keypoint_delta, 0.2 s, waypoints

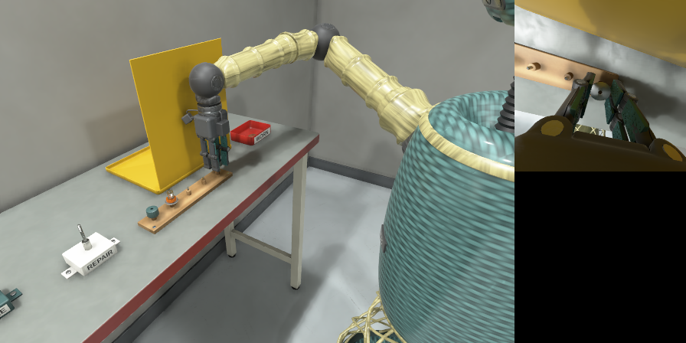R -134 445 797, 0 100 0, 55 0 84, 29. Base. Camera 502, -2 52 85, 100 4 0

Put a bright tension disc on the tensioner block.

R494466491508501515488501485 B500500500
